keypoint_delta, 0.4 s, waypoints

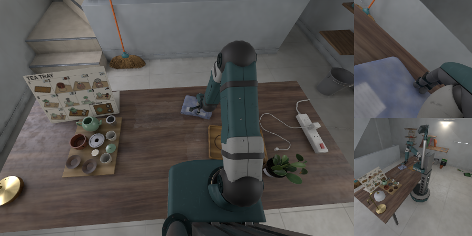R 142 822 572, -1 100 9, -2 -9 100, 96, tips 22 -9 123, 21 106 124, 4 106 125. Base. Head 0 60. Camera 848, 0 87 50, 100 0 0

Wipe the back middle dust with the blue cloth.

R596502518486501504526499501t494502500i500500500m500499500 B500500500 E503499
